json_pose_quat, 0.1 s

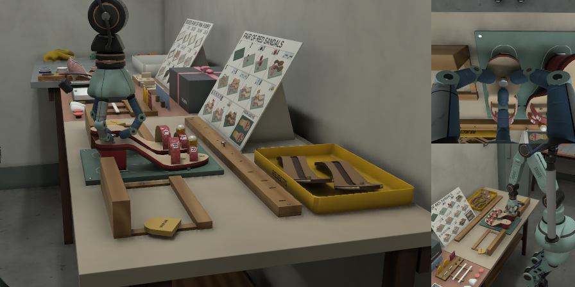R 305 -54 80, 0 0 -100, 50 87 0, 25, tips 0 -21 133, 17 10 133, -17 10 133. Base. Camera 192 -1171 377, 28 92 -27, 96 -28 1
{"arm": {"position": [0.305, -0.054, 0.080], "rotation": [0.000, -0.259, -0.966, 0.002], "gripper": 0.025, "thumb": [0.000, -0.021, 0.133], "index": [0.017, 0.010, 0.133], "middle": [-0.017, 0.010, 0.133]}, "base": [0.000, 0.000, 0.000]}

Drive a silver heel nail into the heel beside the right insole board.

{"arm": {"position": [0.305, -0.054, 0.091], "rotation": [0.001, -0.260, -0.966, 0.002], "gripper": 0.024, "thumb": [0.000, -0.020, 0.133]}}
